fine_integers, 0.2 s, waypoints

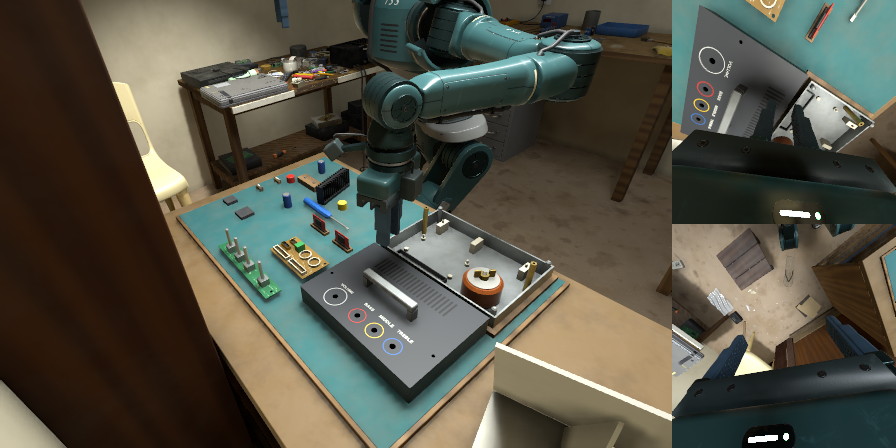R 357 -215 307, 0 0 -100, 0 100 0, 110. L 324 594 103, 1 0 -100, -74 -67 -1, 24. Base. Camera 501 1058 477, -16 -80 -58, -97 24 -6
35684,-21472,30725,-6,31413,7,11000,32445,59368,10268,-28683,12666,-99,2362,0,0,0

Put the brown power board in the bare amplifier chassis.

35692,-21476,30714,-6,31415,10,11000,35617,57035,9968,-30349,8175,-110,2362,-25,-1,3
